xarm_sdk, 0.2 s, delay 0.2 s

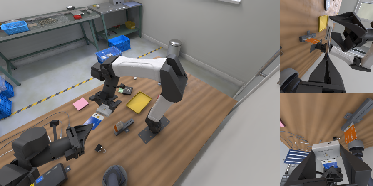R 265 -140 931, -13 57 -81, -87 -46 -18, 70. L 203 -32 972, -6 -93 -36, 1 -36 93, 0. Camera -101 -50 1442, 50 -42 -76, -65 -76 0
right.set_servo_cartesian([264.9, -139.6, 931.2, -167.4, 33.8, -55.0])
right.set_gripper_position(788)
left.set_servo_cartesian([203.4, -32.2, 971.8, 111.1, 1.6, -3.0])
left.set_gripper_position(0)

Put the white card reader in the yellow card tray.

right.set_servo_cartesian([264.8, -139.7, 931.2, -167.4, 33.8, -55.1])
right.set_gripper_position(672)
left.set_servo_cartesian([206.1, -36.0, 965.2, 111.4, 1.9, -3.1])
